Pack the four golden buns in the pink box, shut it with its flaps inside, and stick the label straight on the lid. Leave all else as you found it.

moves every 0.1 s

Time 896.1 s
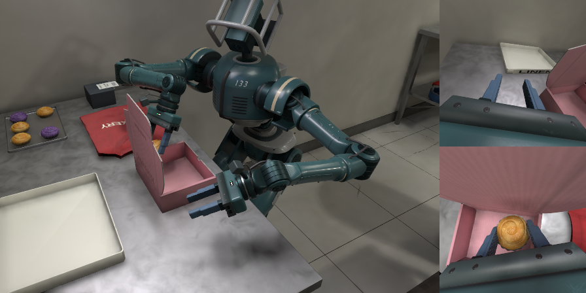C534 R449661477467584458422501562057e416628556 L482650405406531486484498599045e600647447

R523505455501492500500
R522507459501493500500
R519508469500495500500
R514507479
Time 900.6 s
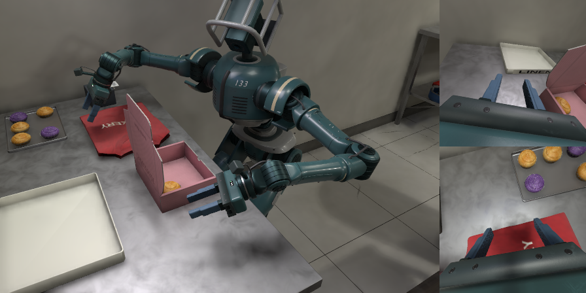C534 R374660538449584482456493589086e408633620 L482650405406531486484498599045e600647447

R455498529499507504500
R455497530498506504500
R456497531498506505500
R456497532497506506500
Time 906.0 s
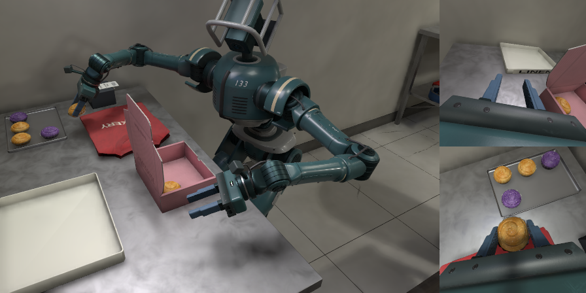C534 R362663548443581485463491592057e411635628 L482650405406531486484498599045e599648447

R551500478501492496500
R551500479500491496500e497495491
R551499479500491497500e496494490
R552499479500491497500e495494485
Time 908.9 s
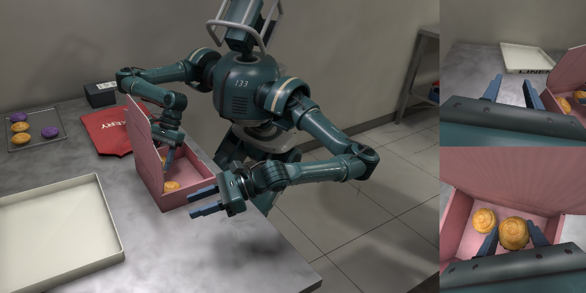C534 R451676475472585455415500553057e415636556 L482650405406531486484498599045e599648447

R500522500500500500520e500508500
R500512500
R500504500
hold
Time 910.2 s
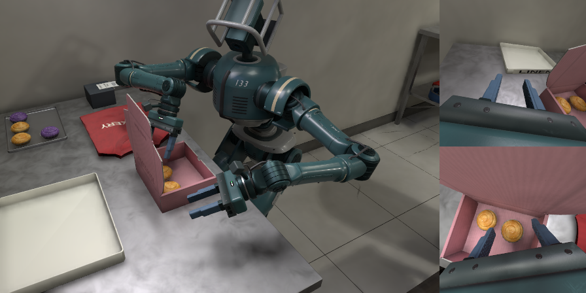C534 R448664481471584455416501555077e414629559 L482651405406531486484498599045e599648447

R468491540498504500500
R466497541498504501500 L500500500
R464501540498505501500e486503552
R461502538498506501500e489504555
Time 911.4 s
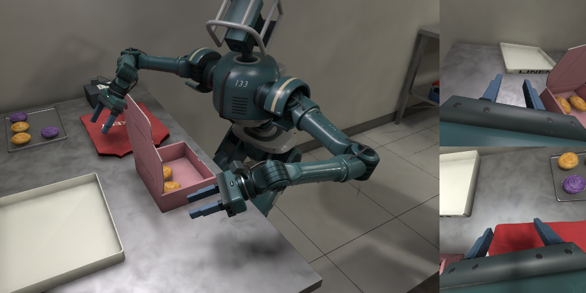C534 R389662519448576462438497578086e406635613 L482650405406531486484498599045e599648447

R446497513499509504500e503498512
R446497512499509504500e502497508
R446496510498508503500e501500504
R446496509498508503500e499502498
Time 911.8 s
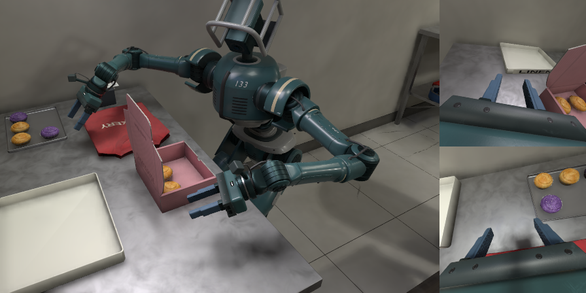C534 R365661524439573467449496586086e407635616 L482650405406531486484498599045e599648447

R446495509498508503500
R447495508497507502500
R446496507497507502500
R446496507497507502500
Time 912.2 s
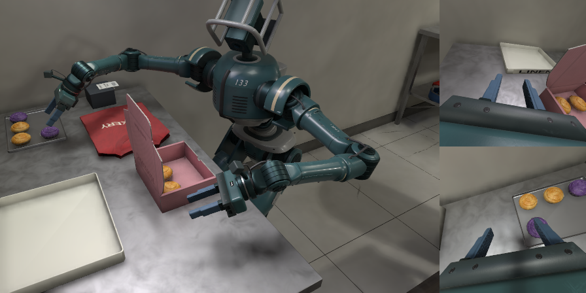C534 R341659528434570472459498591086e406636613 L482651405406531486484498599045e600647447

R447499506498506502500
R447504505498506501500
R450513503497506501500
R457521502498505502500
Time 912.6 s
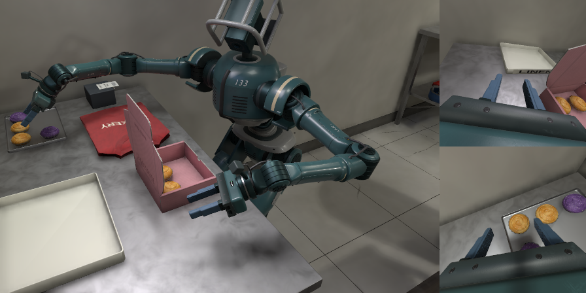C534 R318662531431568476467500594086e404637603 L482650405406531486484498599045e600647447

R470524500499503501500
R484521498499501501500
R494512497
R499504498
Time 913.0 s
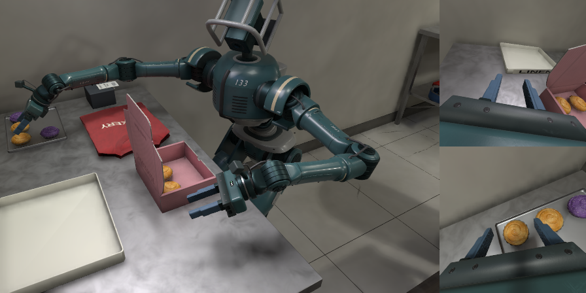C534 R312669530429567477468500595086e404640596 L482650405406531486484498599045e600647447

hold
hold
R498509499
R495518498
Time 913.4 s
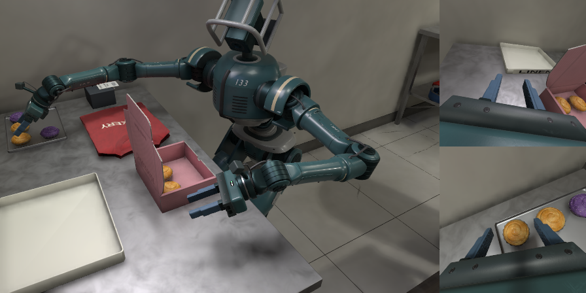C534 R311672530429567477468500595086e404640596 L482650405406531486484498599045e600647447

R494525497500501500500
R495526498
R496522498
R497516500500500500471
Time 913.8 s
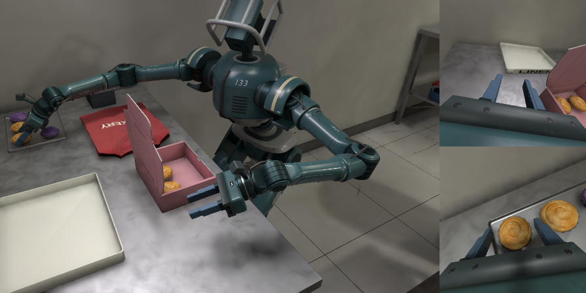C534 R309681529429567477469500595086e405644592 L482650405406531486484498599045e600647447

R499510500
hold
R500501500
hold
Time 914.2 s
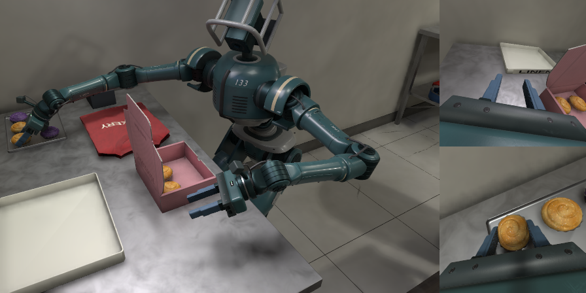C534 R309683529429567477469500595058e405646591 L482650405406531486484498599045e600647447

R500501500500500500497
R500499500
R500489500
R500478500
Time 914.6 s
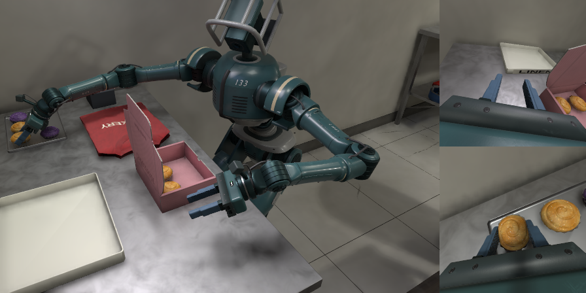C534 R309681529429567477469500595055e405645591 L482650405406531486484498599045e600647447

R500467499
R500462499
R500474499500500500503
hold
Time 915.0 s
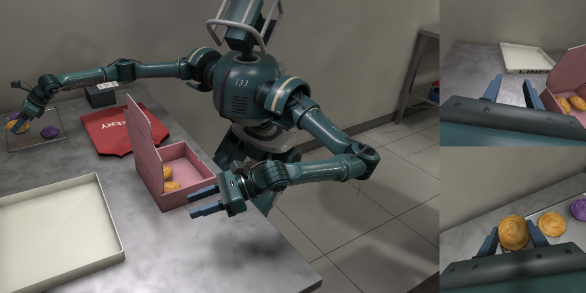C534 R309668529429567477469500595058e404639591 L482650405406531486484498599045e600647447

hold
R499501500500500500497
R500500500
hold
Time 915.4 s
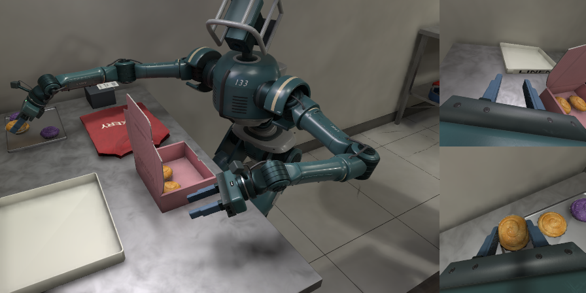C534 R309669529429567477469500595055e404639591 L482650405406531486484498599045e600647447

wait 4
R500500501
hold
hold
hold
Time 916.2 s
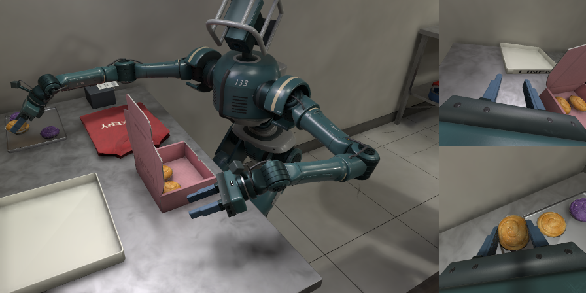C534 R309669529429567477469500595055e404639591 L482650405406531486484498599045e600647447

R511492497500499500500
R523484495500498499500e499492520
R537483494501497499500e500492526
R546488493501496498500e501494528
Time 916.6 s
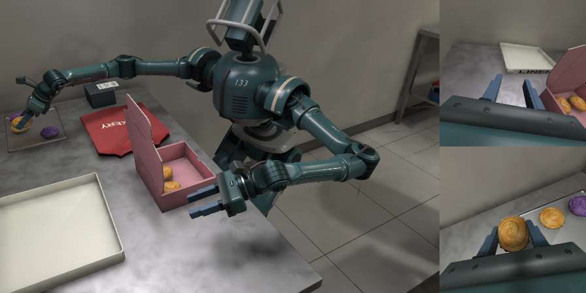C534 R318664527430568476467500594055e404637598 L482651405406531486484498599045e600648447

R551493494501495498500
R552496494501495498500
R553499494502494498500
R553501494502494498500
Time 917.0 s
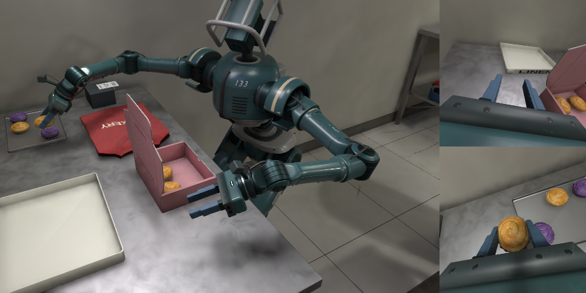C534 R341662525434570472460499591055e405637609 L482650405406531486484498599045e599648447

R554502494501494498500
R553501493501494497500
R553501493502494497500
R553501492502495498500
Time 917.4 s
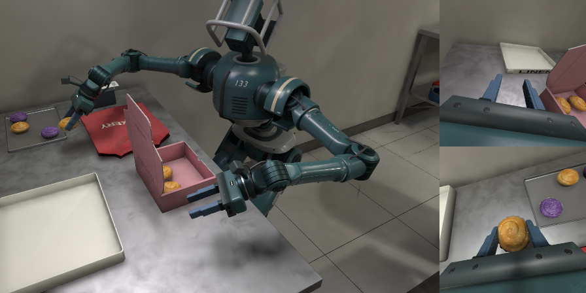C534 R364663522439572467452499587055e406637614 L482650405406531486484498599045e599648447

R552501492502495498500e500494497
R552500491502494498500e498494493 Le501499500
R553500490503494498500
R553500490503495498500
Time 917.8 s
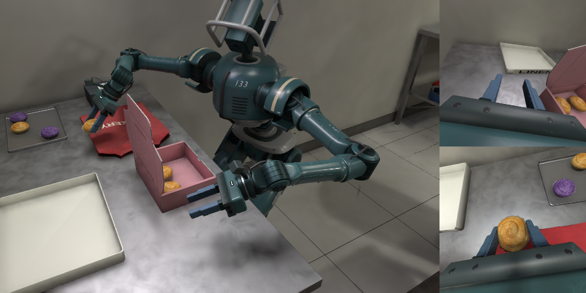C534 R387663518443574465445497583055e406635611 L482650405406531486484498599045e600647447

R552500490502495498500 L500502500500500500500
R551499489502495498500
R552500488503495498500
R551499486502494498500e499492466
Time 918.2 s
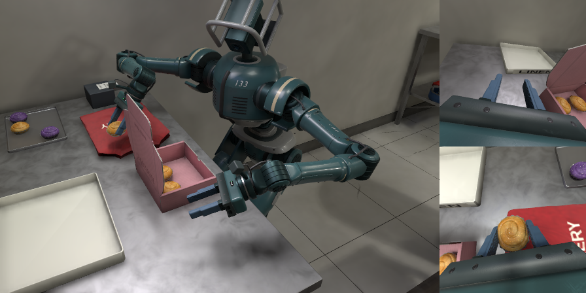C534 R410663514448577463439496579055e404634600 L482650405406531486484498599045e600648447

R551499484502494498500e501491461
R549498481502494498500e503492457
R548498477502493498500e507493453
R546498475502493497500e510492454
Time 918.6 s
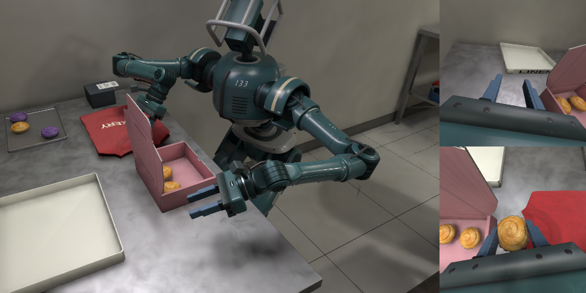C534 R432663505453579461431495572055e406630581 L482651405406531486484498599045e600647447

R545498471502493497500e514493452
R543497468501493497500e517484457
R540498464501492497500e519483461
R537497462501492497500
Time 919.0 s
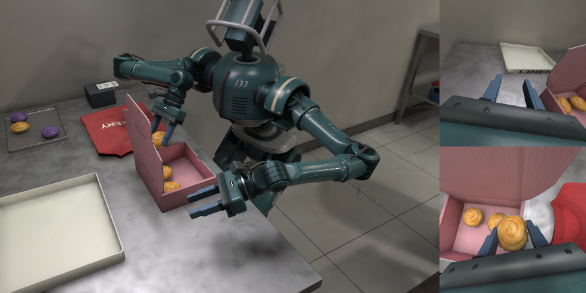C534 R451662492461582458424496565055e413624562 L482651405406531486484498599045e600647447

R537499461501492496500
R538500461500493496500
R537502464500494497500
R536504468500495498500
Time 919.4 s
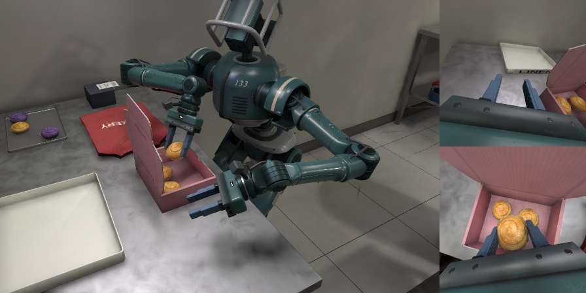C534 R467662475469585456417499556055e425624545 L482651405406531486484498599045e600647447

R528506476500497499500
R520506485499498499500
R510504493
R503502498
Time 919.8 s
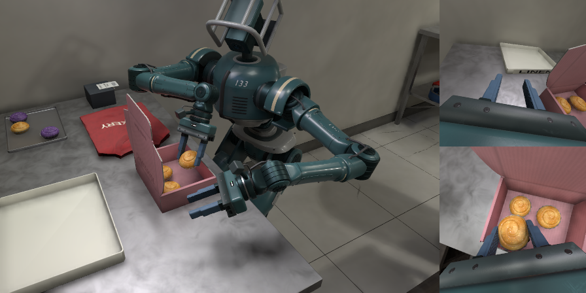C534 R477664468472585455416500554055e432625538 L482650405406531486484498599045e600647447

hold
hold
hold
R499512498
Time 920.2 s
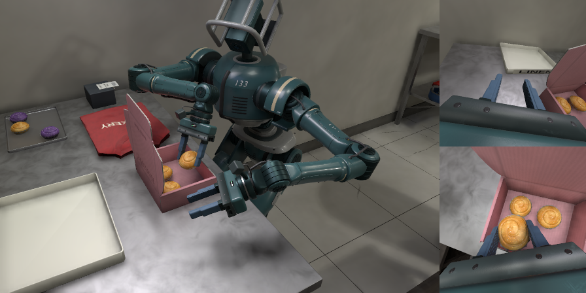C534 R477665468472585455416501553055e432625538 L482650405406531486484498599045e600647447

R498524495
R498531495
R498533497
R500529499
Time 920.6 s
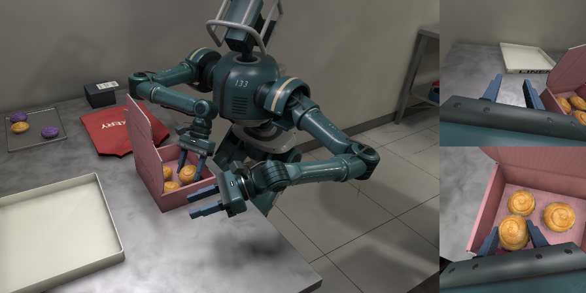C534 R476679466472585455415500553055e431632537 L482651405406531486484498599045e600647447

R500522500500500500522
R500512501
hold
R500500500
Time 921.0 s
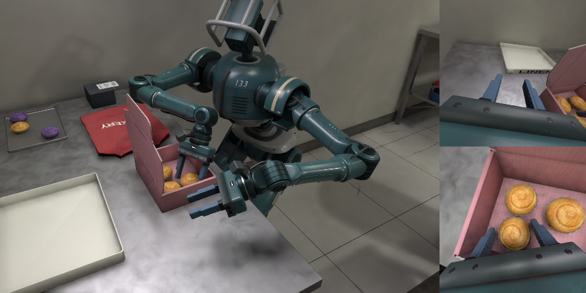C534 R476683466472585455415500553077e431635537 L482650405406531486484498599045e600647447

hold
hold
R500500500
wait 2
R499487499
R498473499
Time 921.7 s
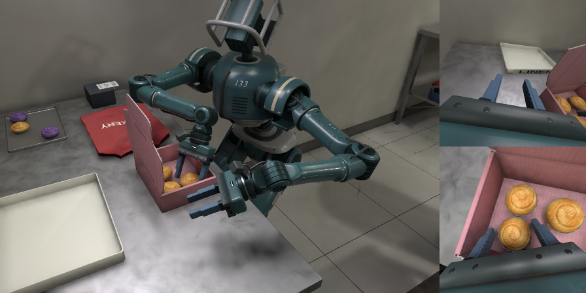C534 R476681466472585455415501553077e431634537 L482651405406531486484498599045e600647447

R496463499
R493461500
R482468511500501501500
R470478523500502501500
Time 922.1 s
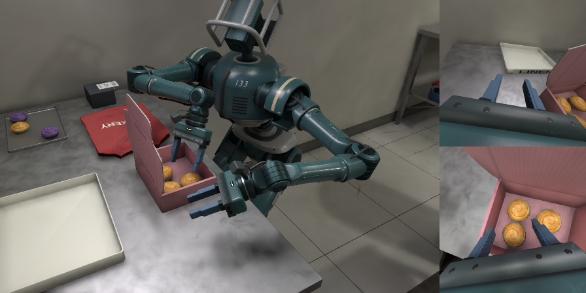C534 R472666467471584455416500554077e429626540 L482651405406531486484498599045e600647447

R463488531500502501500
R461495533500503502506
R460499535500503502500e473498540
R460500535500503502500
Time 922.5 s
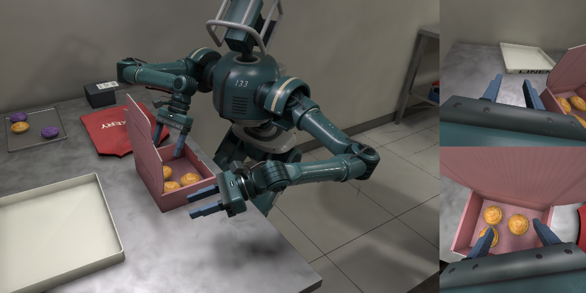C534 R455662481468584456418499557083e416625556 L482651405406531486484498599045e600647447

R460500534500503502500
R459500533500504502500
R458501532499505502500
R457501531499505502500
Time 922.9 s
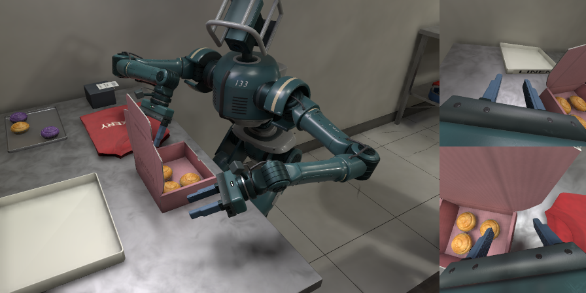C534 R437662496463582457421497562083e407627576 L482650405406531486484498599045e600647447

R456500530499505502500
R456499529498505502500e494505550
R455499529497506503500e498504549
R455499528497506503500e501506547
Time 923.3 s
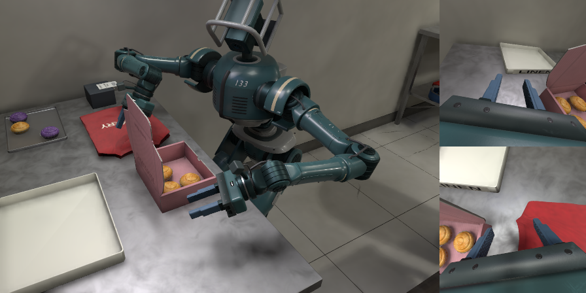C534 R417662509457580457427497568083e405630598 L482650405406531486484498599045e600647447

R455500526497506503500e504507542
R454500526497507503500e506507539
R453499526497507502500e508506536
R453499525497507502500
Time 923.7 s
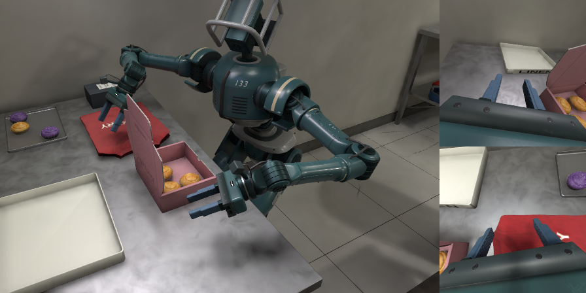C534 R397662521450576458434498575083e407633616 L482650405406531486484498599045e600647447

R453499524497507503500
R452498524497507503500
R451497523497507503500
R451497522497507503500
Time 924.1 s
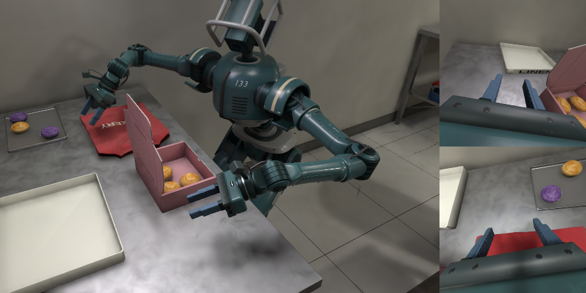C534 R376661531443572460442499581083e411635627 L482650405406531486484498599045e600648447

R451497520497506503500
R451497519497506503500
R451497518498507503500
R450496517498507503500e500497498
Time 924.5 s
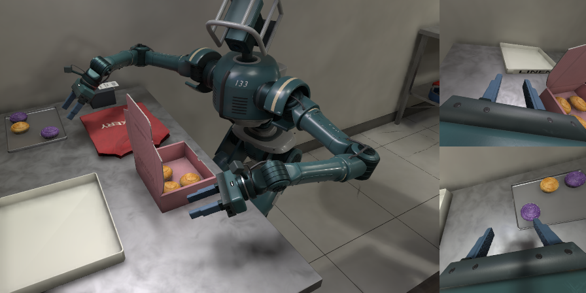C534 R354659540437568464450500587083e412636630 L482650405406531486484498599045e600648447

R449496515498506503500
R449495515499506503500
R449496513499506502500
R448497511499506502500
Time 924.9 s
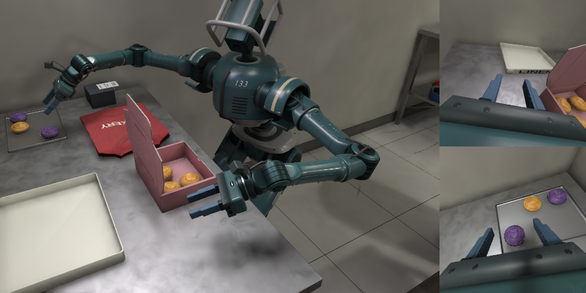C534 R331657547431565468458500591083e410636626 L482650405406531486484498599045e600648447

R449502510499505503500
R450506510499505503500
R453514508499505502500
R459521505499504502500
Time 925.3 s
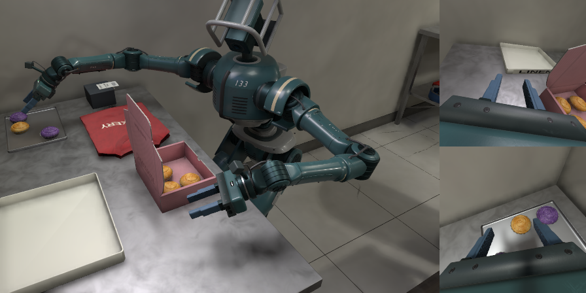C534 R309660551427563473465500594083e406637614 L482650405406531486484498599045e600647447

R472523502499503502500
R485521499
R494512498
hold
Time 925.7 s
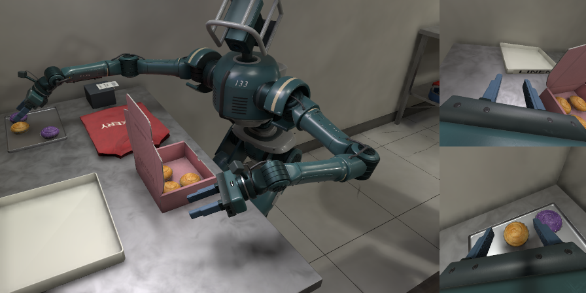C534 R301668552425562475468500595083e405640607 L482651405406531486484498599045e600647447

hold
hold
hold
hold
R498510499
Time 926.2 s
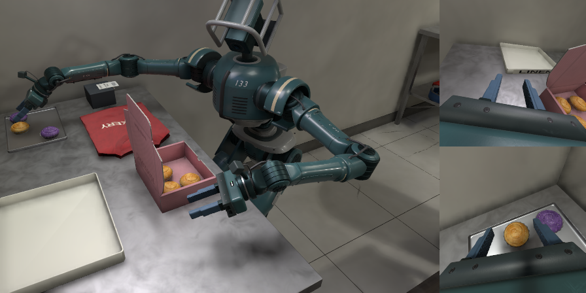C534 R301668552425561475468500595083e405640607 L482650405406531486484498599045e600648447

R496520498
R494526497
R494526497
R496523499
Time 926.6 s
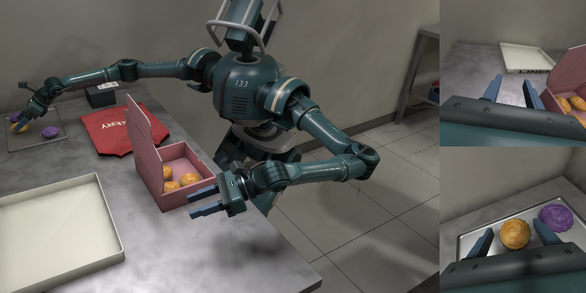C534 R298679550425562474467500595083e405644603 L482651405406531486484498599045e600648447

R498518499500500500473
R499510500
R499505499
R500501500
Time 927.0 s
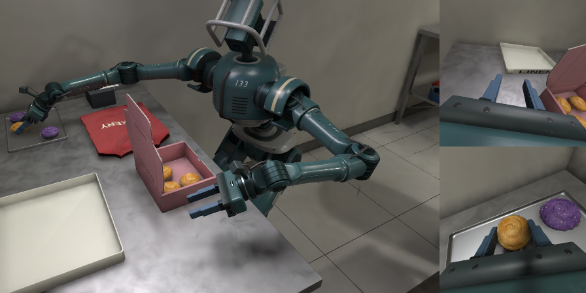C534 R298683550425561474467500595057e405646601 L482650405406531486484498599045e600648447

hold
hold
R500498500
R500490500
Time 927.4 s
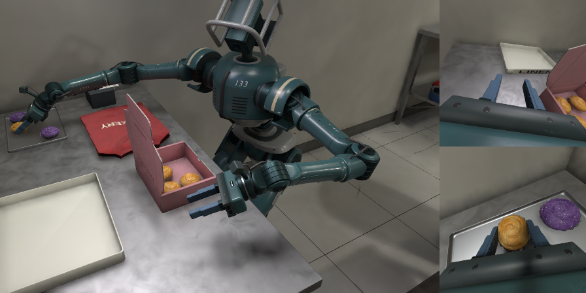C534 R298683550425562475467500595057e405646601 L482651405406531486484498599045e600648447

R500479500
R500467499
R499462499
R500474500
